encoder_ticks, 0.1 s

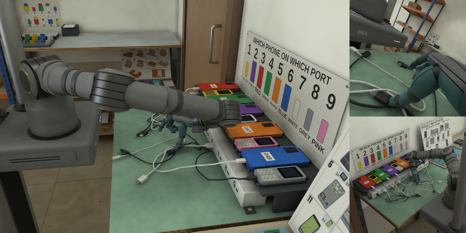R joints 49 82 65 70 155 -107 78, 394 -31 34, -48 8 -87, -48 81 34, 48, tips 12 -2 104, 12 80 105, 6 37 62. Torso joints 564. Base. Camera 297 -776 502, 14 88 -46, 99 -15 1
2607,2982,2784,2849,3817,833,2930,48,12,-2,104,12,80,105,6,37,62,564,0,0,2048

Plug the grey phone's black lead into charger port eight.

2619,2975,2786,2902,3823,868,2947,48,12,-2,104,12,80,105,6,37,62,564,0,0,2048
